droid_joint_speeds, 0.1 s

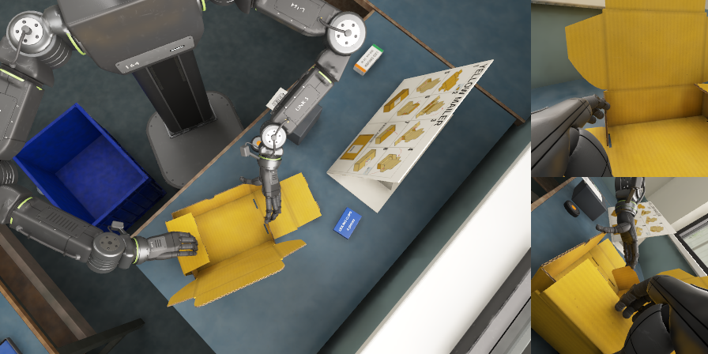R joints 75 49 -93 87 125 -40 -79, 554 -141 96, 24 19 -95, 3 98 20, 52, tips 12 7 104, 18 72 105, 3 72 105, -11 72 102, -23 74 92. L joints 75 50 -110 112 3 -33 136, 514 81 69, 12 -65 -75, -99 -13 -5, 81, tips 14 31 89, 20 -110 90, 3 -108 93, -10 -108 90, -25 -103 72. Torso joints 727. Base. Camera 704 27 1045, -24 11 -96, 41 91 1

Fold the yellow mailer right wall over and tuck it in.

[0.00, 0.00, 0.00, -0.01, 0.00, 0.00, 0.00, 0.36, 0.000, 0.000, 0.000, 0.000, 0.000, 0.000, 0.000, 0.000, 0.000, 0.000, 0.000, 0.000, 0.000, 0.000, 0.000, -0.01, 0.01, 0.00, -0.01, -0.01, 0.02, -0.01, 0.00, 0.000, 0.000, 0.000, 0.000, 0.000, 0.000, 0.000, 0.029, 0.023, 0.000, 0.034, 0.023, 0.008, 0.023, 0.029, 0.000, 0.000, 0.000, 0.00]
